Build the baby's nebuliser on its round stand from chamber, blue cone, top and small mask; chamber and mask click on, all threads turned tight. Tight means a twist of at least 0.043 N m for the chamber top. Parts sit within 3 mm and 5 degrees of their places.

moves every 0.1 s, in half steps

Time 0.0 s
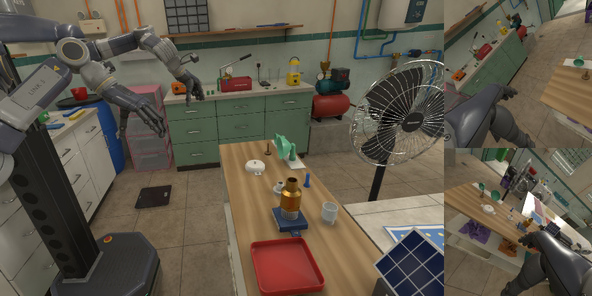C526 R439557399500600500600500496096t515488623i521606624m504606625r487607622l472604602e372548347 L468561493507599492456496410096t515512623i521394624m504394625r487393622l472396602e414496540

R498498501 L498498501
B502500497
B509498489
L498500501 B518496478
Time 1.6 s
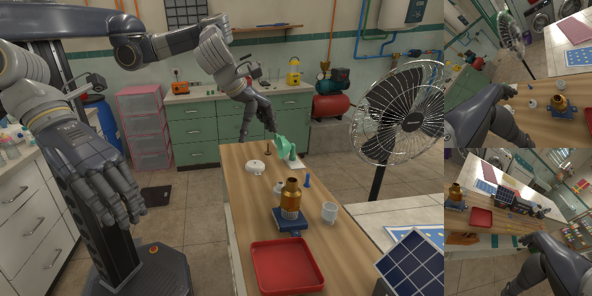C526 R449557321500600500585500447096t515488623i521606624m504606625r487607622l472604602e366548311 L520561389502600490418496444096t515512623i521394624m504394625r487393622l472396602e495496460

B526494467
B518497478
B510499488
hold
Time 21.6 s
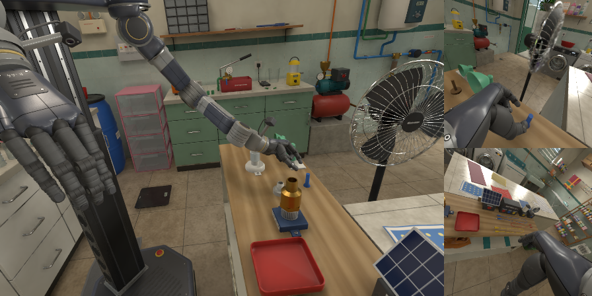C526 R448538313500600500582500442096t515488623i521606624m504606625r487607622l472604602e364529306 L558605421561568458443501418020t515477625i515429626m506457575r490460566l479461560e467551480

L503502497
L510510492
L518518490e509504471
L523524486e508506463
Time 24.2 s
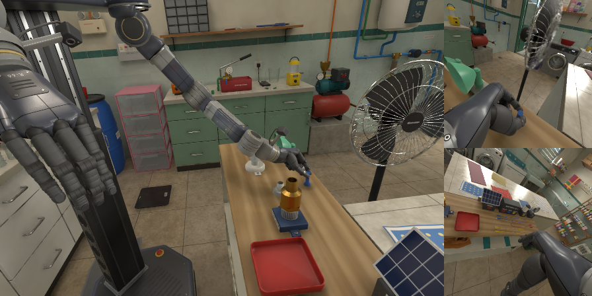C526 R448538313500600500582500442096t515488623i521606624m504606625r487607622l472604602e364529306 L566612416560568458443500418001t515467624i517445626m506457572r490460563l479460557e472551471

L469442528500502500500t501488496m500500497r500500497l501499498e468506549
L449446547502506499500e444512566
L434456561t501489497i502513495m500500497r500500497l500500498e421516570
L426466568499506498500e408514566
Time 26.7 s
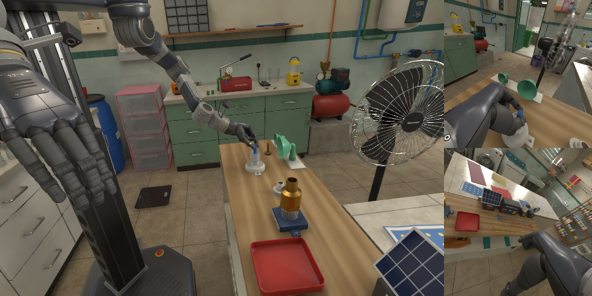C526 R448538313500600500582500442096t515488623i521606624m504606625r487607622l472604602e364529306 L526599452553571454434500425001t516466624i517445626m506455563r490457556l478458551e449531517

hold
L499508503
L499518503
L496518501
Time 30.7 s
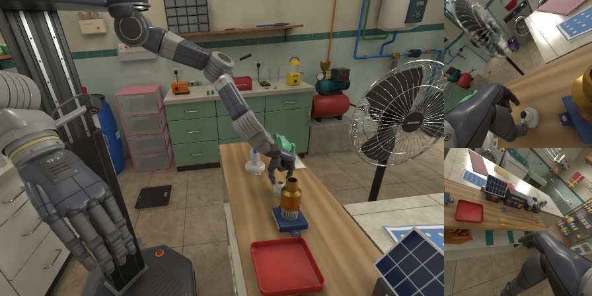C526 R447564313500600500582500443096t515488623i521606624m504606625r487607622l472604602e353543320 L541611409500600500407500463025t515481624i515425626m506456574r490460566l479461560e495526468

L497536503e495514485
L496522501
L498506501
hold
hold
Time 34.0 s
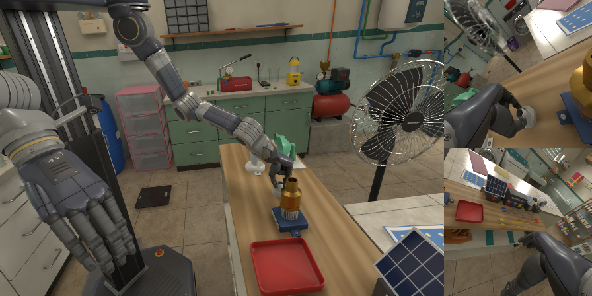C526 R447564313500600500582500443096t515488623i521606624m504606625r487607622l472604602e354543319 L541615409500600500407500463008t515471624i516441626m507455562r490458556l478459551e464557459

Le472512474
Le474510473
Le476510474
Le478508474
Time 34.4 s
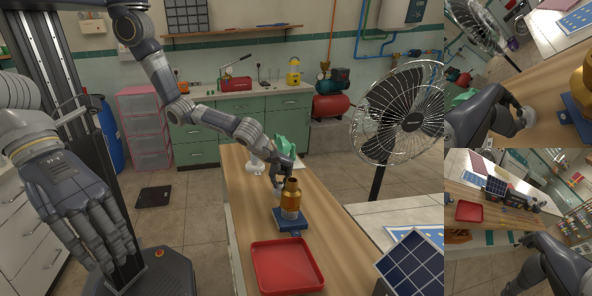C526 R447564313500600500582500443096t515488623i521606624m504606625r487607622l472604602e354543320 L541615409500600500407500463008t515471624i516441626m507455562r490457556l478459551e458560453

Le480506473
Le481504475
Le483504474
Le483502474
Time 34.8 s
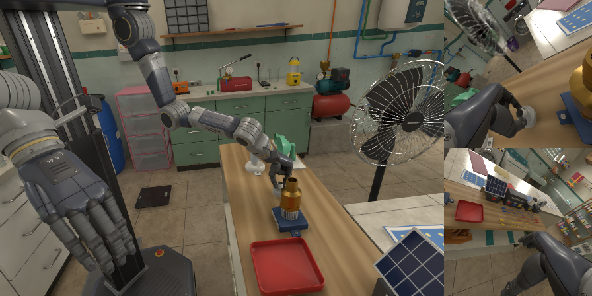C526 R447564313500600500582500443096t515488623i521606624m504606625r487607622l472604602e354543319 L541615409500600500407500463008t515471624i516441626m507455562r490457556l478459551e453561448

Le485502474
Le485500474
L499500503e485500474
Le486498473
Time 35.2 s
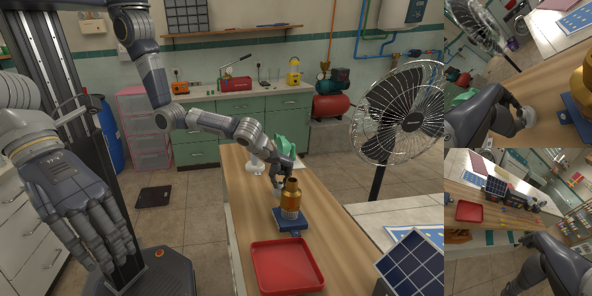C526 R447564313500600500582500443096t515488623i521606624m504606625r487607622l472604602e354543319 L541615409500600500407500463008t515471624i516441626m507455562r490457556l478459551e449562442

Le486498473
L499498503e486496473
L498484501500498500500e493496479
L498468501500496500500e498498488
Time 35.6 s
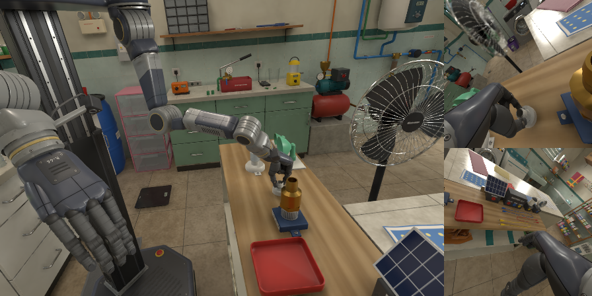C526 R447564313500600500582500443096t515488623i521606624m504606625r487607622l472604602e354543319 L541613409500600500407500462008t515471624i516441626m507455562r490457556l478459551e446561437

L499462504499486498500
L499466504500474500500
L497468510500466500500
L495472517500464500500
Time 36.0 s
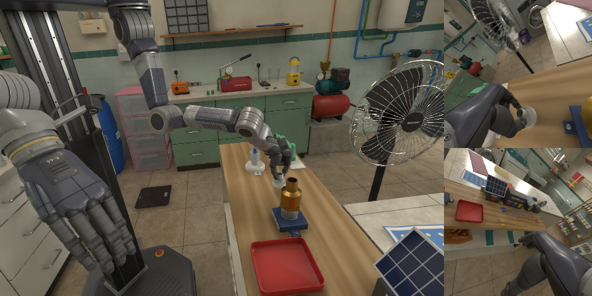C526 R447564313500600500582500443096t515488623i521606624m504606625r487607622l472604602e354543319 L541606410501600500417501445008t515471624i516441626m507455562r490457556l478459551e448560434

L491478524500464500500
L490482527500464500500
L489484529502464499500
L487486530503464501500
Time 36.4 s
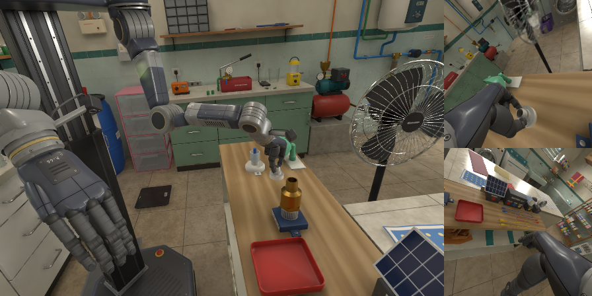C526 R447564313500600500582500443096t515488623i521606624m504606625r487607622l472604602e354543319 L538602416501600501435501424008t515471624i516441626m507455562r490457556l478459551e450559431

L489486529501464502500
L490486531500464500500
L490486531500464500500
L490486531500464500500t505474490i504524489
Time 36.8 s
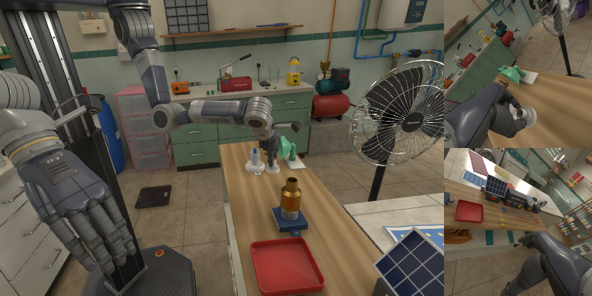C526 R447564313500600500582500443096t515488623i521606624m504606625r487607622l472604602e354543319 L536599422501600501458501409008t516471624i516441626m507455562r490457556l478459551e452557429

L490488531500464500500
L490488531500464500500
L488486532501464502500
L489486529501466502500
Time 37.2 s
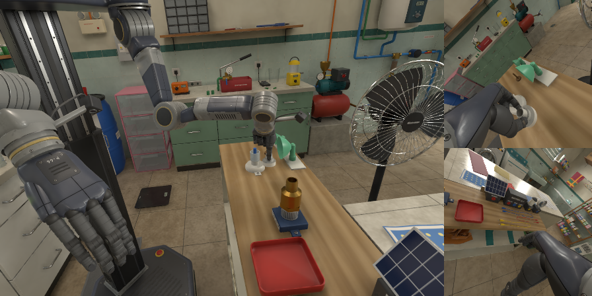C526 R447564313500600500582500443096t515488623i521606624m504606625r487607622l472604602e354543319 L534597428500600501485501401008t518471624i516441625m507455562r490457556l478459551e455555427

L489486529500466500500
L490486531500464500500
L490486531500464500500t501475491e518484483
L488488532500464500500e516484484
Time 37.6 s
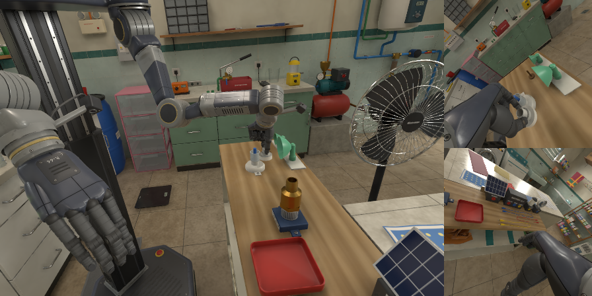C526 R447564313500600500582500443096t515488623i521606624m504606625r487607622l472604602e354543319 L531594435500600501512501401008t518471624i516441625m507455562r490457556l478459551e458553425

L489486529500464500500
L490486531502464499500
L490486531502464499500
L488488532500464500500e520484491
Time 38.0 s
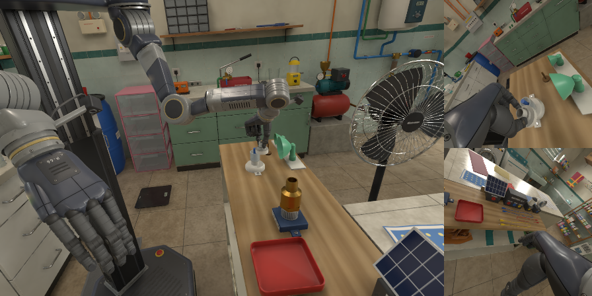C526 R447564313500600500582500443096t515488623i521606624m504606625r487607622l472604602e354543320 L529591441500600501539501408008t517471624i516441625m507455562r490457556l478459551e462550424

L488486532500464500500e520480485
L489486529501464502500e521476482
L489488529500464500500e523478486
L488490532500464500500e523476488
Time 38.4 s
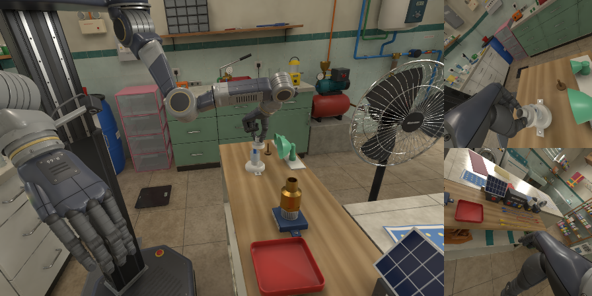C526 R447564313500600500582500443096t515488623i521606624m504606625r487607622l472604602e354543319 L527588447499600501563501422008t517471624i516441625m507455562r490457556l478459551e466546420

L489500529500466500500t501475491i505525489e523474488
L491512522500466500500e526474489
L494518515500472500500e523478494
L498516507500478500500e520482497
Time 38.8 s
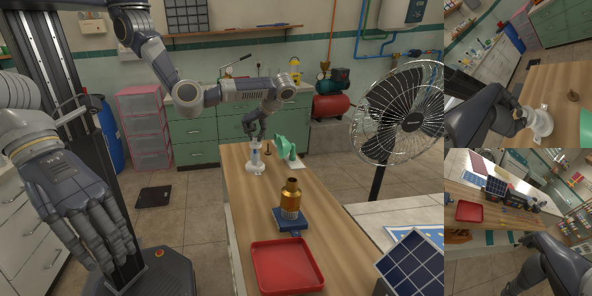C526 R447564313500600500582500443096t515488623i521606624m504606625r487607622l472604602e353543320 L525591451499600501579501439008t517471624i516441626m507455562r490457556l478459551e471541418

L499508503502488499500e512488498
L498502501
L498500501500500500500
hold
Lt501475491
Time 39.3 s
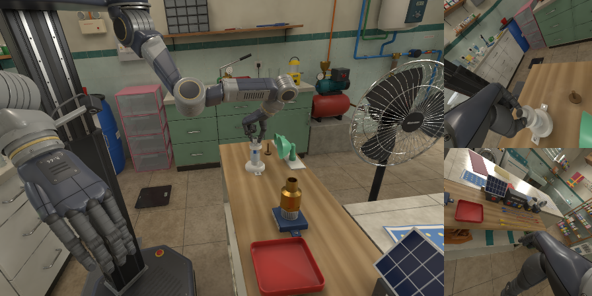C526 R447564313500600500582500443096t515488623i521606624m504606625r487607622l472604602e353543320 L525592451499600501581502442008t517471624i516441626m507455562r490457556l478459551e472539418

L496504501
L494510502e500498494
L494512500e499494492
L496510499e500494494
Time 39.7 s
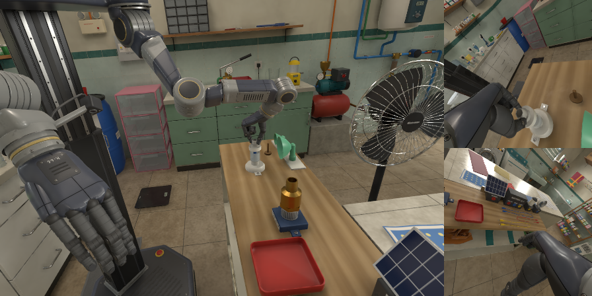C526 R447564313500600500582500443096t515488623i521606624m504606625r487607622l472604602e354543320 L525594451499600501581502442008t515471624i516441626m507455562r490457556l478459551e472539417

L496512501e501496497
L496512501
L498512501
L499512503
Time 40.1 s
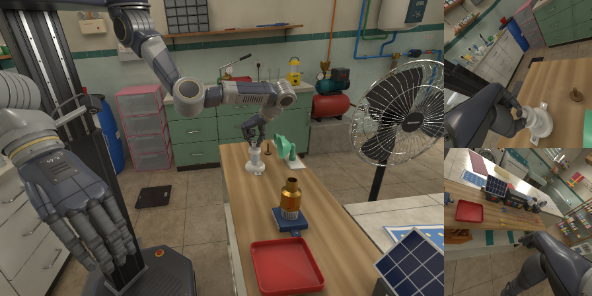C526 R447564313500600500582500443096t515488623i521606624m504606625r487607622l472604602e353543320 L525597451499600501581502441008t515471624i516441626m507455562r490457556l478459551e472539417

hold
hold
hold
L498502501t502474490i505526488
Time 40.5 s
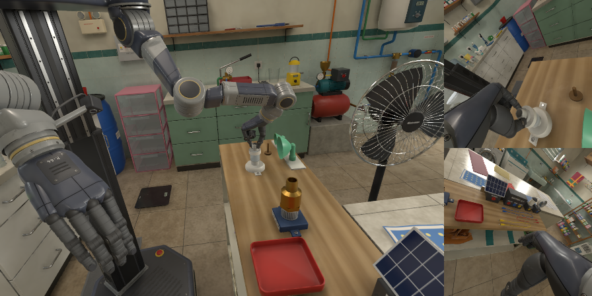C526 R447564313500600500582500443096t515488623i521606624m504606625r487607622l472604602e353543320 L525598451499600501581502442008t515471624i516441626m507455562r490457556l478459551e472539417

L498506501500506500500t502473489i505527487
L497506503498542501500t503472489i505528487
L497504503498582501500
L497504503498600501500i504526488
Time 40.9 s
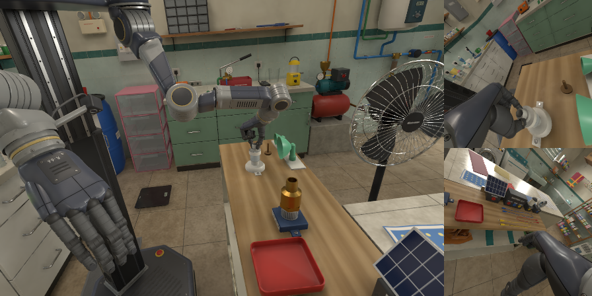C526 R448564313500600500582500443096t515488623i521606624m504606625r487607622l472604602e353543320 L525598452499600501560501420008t514471624i517442625m507455562r490457556l478459551e464545417

L499504504498604501500
L499504504499604503500e404558540
L501504504499604503500
L501504504498604501500
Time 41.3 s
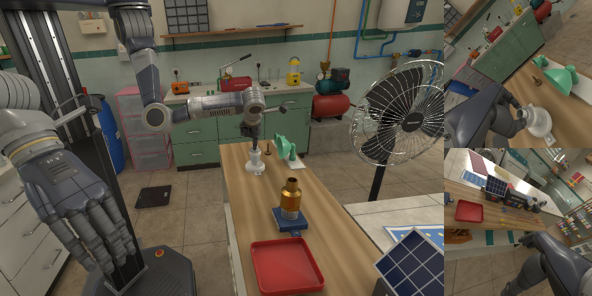C526 R447564313500600500582500443096t515488623i521606624m504606625r487607622l472604602e354543320 L525598452499600501496501400008t515471624i516442625m507455562r490457556l478459551e444557425

L501504502498604501500
L501504502499604503500
L501504502499604503500
L501502502498602501500
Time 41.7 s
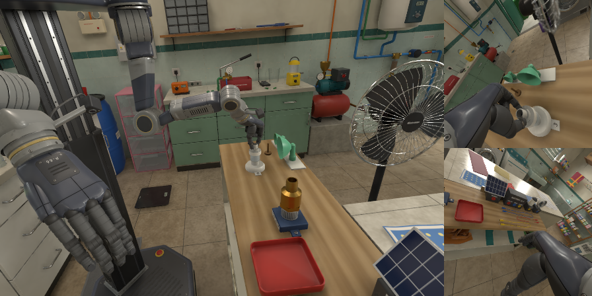C526 R447564313500600500582500443096t515488623i521606624m504606625r487607622l472604602e354543320 L526598452499600501421500439008t515471624i516442625m507455562r490457556l478459551e429565447

L500502500498600501500
L500502500498592501500t505471489
L500502500498582501500
L498504501499578503500
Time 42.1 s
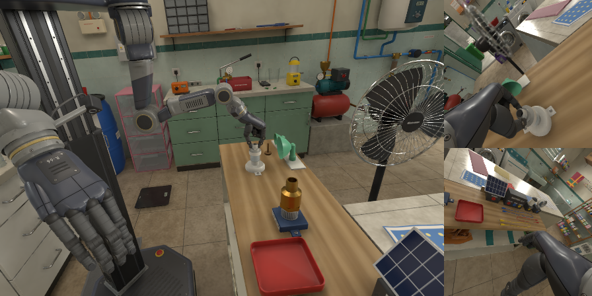C526 R447564313500600500582500443096t515488623i521606624m504606625r487607622l472604602e354543319 L526598452499600501400499502008t515471624i516442625m507455562r490457556l478459551e426565455

L497504499499580503500
L497504499498582501500e560496447
L497504499498590501500
L497504499499596503500
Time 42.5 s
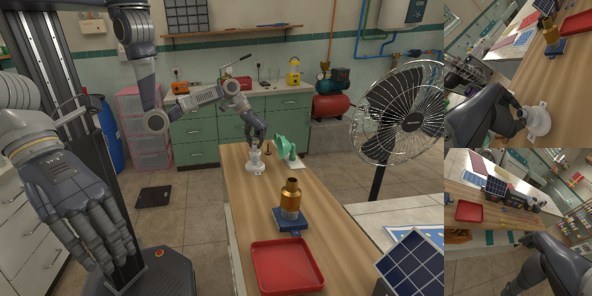C526 R447564313500600500582500443096t515488623i521606624m504606625r487607622l472604602e354543319 L526598451499600501420499560008t515471624i516442625m507455562r490457556l478459551e438564444

L500502500498572501500
L499502503500534500500
hold
hold
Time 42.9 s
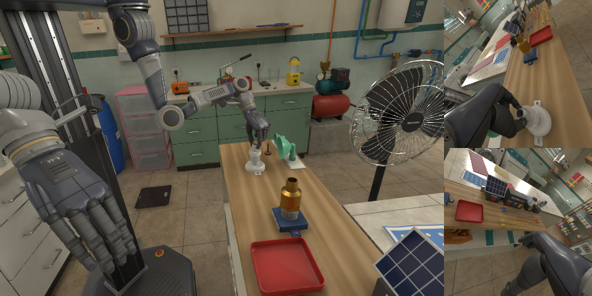C526 R447564313500600500582500443096t515488623i521606624m504606625r487607622l472604602e354543319 L527598451500600501444499583008t516471624i516442625m507455562r490457556l478459551e449562442

Lt501486496i502513495m500500501r500500501l500500501
Lt500501500i500499500m500500502r500501502
Lt500505500i500495500m500500503l500501502
Lt501504500r500501502l501501502
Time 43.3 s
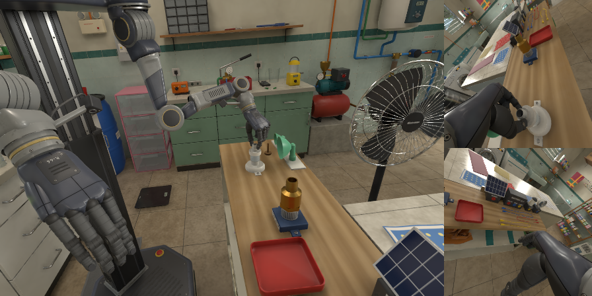C526 R447564313500600500582500443096t515488623i521606624m504606625r487607622l472604602e354543319 L527599451499600501444499583012t516474624i516439625m507455565r490458558l478459552e449562442

Li499497500m500500502r500500502l501501502
Lt502501500m500501502r500500502
Ll500500501
Lt501495499i501505499m500500502r500500501l500500501
Lt500486497i502513497r500500501l500500501
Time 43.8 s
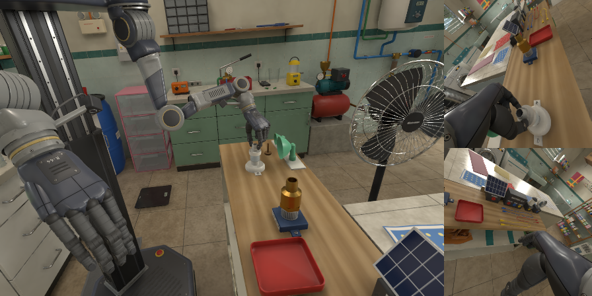C526 R447564313500600500582500443096t515488623i521606624m504606625r487607622l472604602e354543319 L527599451499600501444498583012t518474624i516439625m507456567r490458560l478460554e449562442

Lt500479495i503520494
Lt496481495i503521493m500500501r500500501
L498500501t496481495l500500501
Lt497480494i504520492
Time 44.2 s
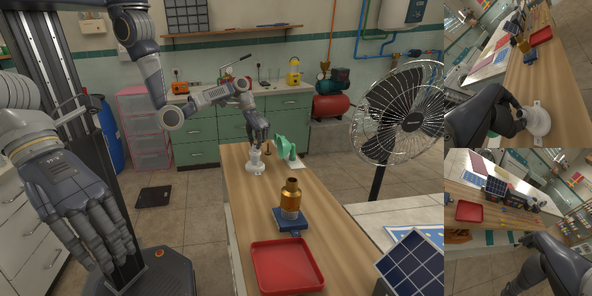C526 R447564313500600500582500443096t515488623i521606624m504606625r487607622l472604602e354543319 L526599451499600501444499583008t515472624i516442625m507456568r490458561l478460555e449562442

Lt498479494i504520492
Lt500478494
Li501520492r500500501
Lt503477495i500520492m500500501
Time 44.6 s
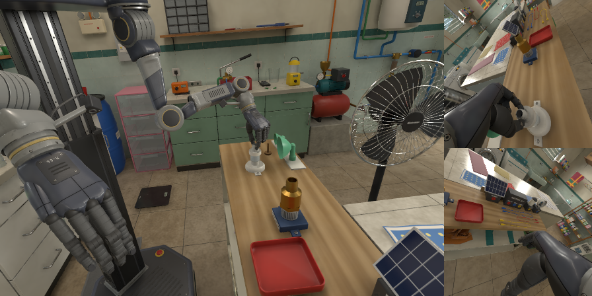C526 R447564313500600500582500443096t515488623i521606624m504606625r487607622l472604602e354543319 L526599451499600501444499583007t510471624i521443626m507456568r490458562l478460556e448562442

hold
Li498521492
Lt498499500i500501500
Lt498502500i502499500
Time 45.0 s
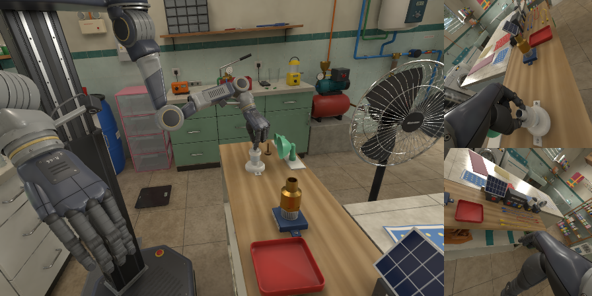C526 R447564313500600500582500443096t515488623i521606624m504606625r487607622l472604602e354543319 L526598451499600501444499583003t504468624i526444626m507456569r490458562l478460556e449562442

Lt497502500i506499499
Lt499503500i501497499
Lt505506500i495494500
Lt512507500i489493500
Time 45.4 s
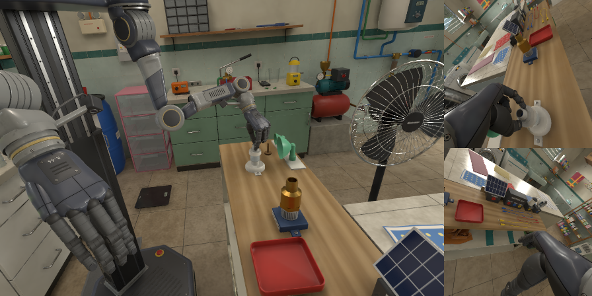C526 R448564313500600500582500443096t515488623i521606624m504606625r487607622l472604602e354543319 L527599451499600501444498583009t505472624i527440625m507456569r490458562l478460556e449562442

Lt514506500i487495500
Lt510500500i491500500
Lt505491498i497510498
Lt502481496i502519495
